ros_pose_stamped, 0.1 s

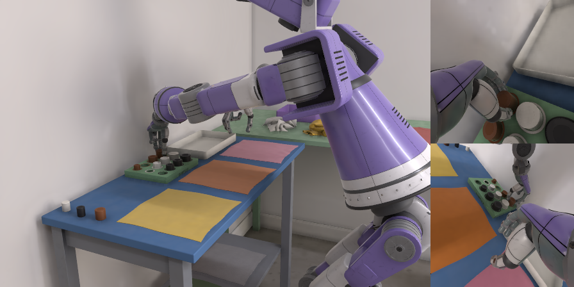R 433 -222 124, 0 0 -100, 84 54 0, 50, tips 15 15 124, 23 79 125, 6 79 125, -10 40 66. L 686 -79 48, 0 0 -100, -85 53 0, 33, tips 15 -22 124, 24 -70 125, 6 -70 125, -10 -43 56. Base. Camera -226 1071 484, 49 -83 -27, -86 -50 -2
right_pose: {position: {x: 0.4333, y: -0.2216, z: 0.1236}, orientation: {x: 0.478, y: 0.878, z: 0.001, w: 0.002}}
right_gripper: {position: 0.0495}
right_thumb: {thumb_x: 0.0149, thumb_y: 0.0145, thumb_z: 0.1240}
right_index: {index_x: 0.0233, index_y: 0.0792, index_z: 0.1251}
right_middle: {middle_x: 0.0065, middle_y: 0.0789, middle_z: 0.1250}
right_ring: {ring_x: -0.0098, ring_y: 0.0401, ring_z: 0.0663}
left_pose: {position: {x: 0.6861, y: -0.0785, z: 0.0479}, orientation: {x: -0.485, y: 0.874, z: 0.000, w: 0.001}}
left_gripper: {position: 0.0328}
left_thumb: {thumb_x: 0.0149, thumb_y: -0.0224, thumb_z: 0.1242}
left_index: {index_x: 0.0236, index_y: -0.0698, index_z: 0.1252}
left_middle: {middle_x: 0.0059, middle_y: -0.0705, middle_z: 0.1250}
left_ring: {ring_x: -0.0099, ring_y: -0.0433, ring_z: 0.0556}
base: {forward: 0.0000, left: 0.0000, turn_left: 0.000}

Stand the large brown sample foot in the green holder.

right_pose: {position: {x: 0.4334, y: -0.2217, z: 0.1230}, orientation: {x: 0.477, y: 0.879, z: 0.000, w: 0.002}}
right_gripper: {position: 0.0498}
right_thumb: {thumb_x: 0.0150, thumb_y: 0.0143, thumb_z: 0.1240}
right_index: {index_x: 0.0233, index_y: 0.0793, index_z: 0.1251}
right_ring: {ring_x: -0.0098, ring_y: 0.0401, ring_z: 0.0664}
left_pose: {position: {x: 0.6860, y: -0.0787, z: 0.0431}, orientation: {x: -0.485, y: 0.875, z: 0.000, w: 0.001}}
left_gripper: {position: 0.0181}
left_thumb: {thumb_x: 0.0156, thumb_y: -0.0364, thumb_z: 0.1213}
left_index: {index_x: 0.0228, index_y: -0.0625, index_z: 0.1232}
left_middle: {middle_x: 0.0056, middle_y: -0.0642, middle_z: 0.1230}
left_ring: {ring_x: -0.0099, ring_y: -0.0428, ring_z: 0.0560}
base: {forward: -0.0001, left: 0.0000, turn_left: 0.000}
